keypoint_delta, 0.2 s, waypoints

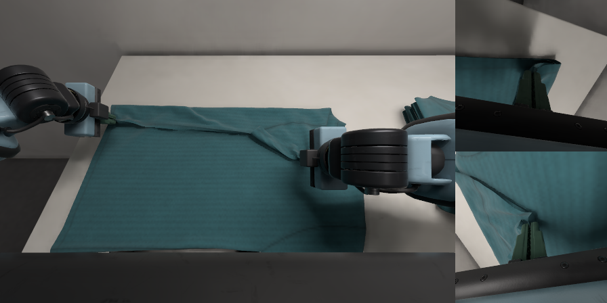R 185 394 236, 0 86 52, 0 52 -86, 2. L -319 395 359, -1 85 52, 0 -52 85, 2. Base. Head 0 57. Camera 1229, 0 84 54, 100 0 0

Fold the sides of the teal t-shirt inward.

R500500501500498503500503495 L500501498500501496500497504
